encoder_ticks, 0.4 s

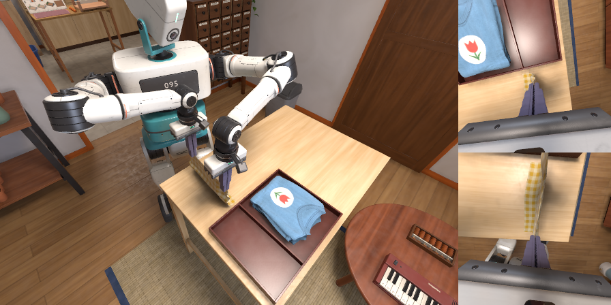R joints 109 8 -99 119 -74 77 94, 266 12 889, -2 -2 -100, 24 -97 2, 2. L joints 109 20 -110 90 -70 77 78, 471 64 889, -2 -2 -100, 23 -97 2, 2. Torso joints 293. Base. Camera 866 -103 1504, -63 29 -72, 41 91 1
3289,2142,925,3405,1204,2922,3114,2,3288,2272,796,3067,1255,2920,2932,2,293,0,0,2048

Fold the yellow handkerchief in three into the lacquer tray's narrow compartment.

3304,2168,963,3380,1257,2956,3069,3,3305,2254,816,3013,1290,2975,2901,0,293,0,0,2048
